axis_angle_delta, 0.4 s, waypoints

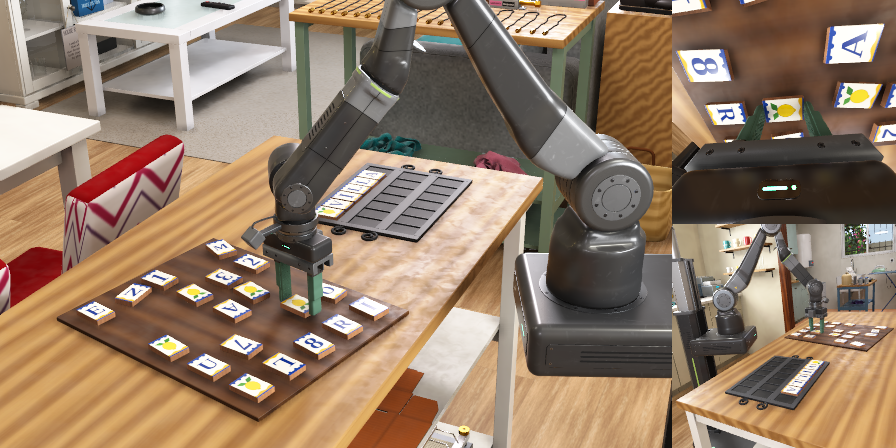R 525 10 31, -1 0 -100, 79 -61 0, 55. Camera 353 1395 834, 7 -90 -43, -100 -7 -2

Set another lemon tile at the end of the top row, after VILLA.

position: -0.4 -2.5 3.1; rotation: 0.01 -0.03 1.00 13.8; gripper: 4.2
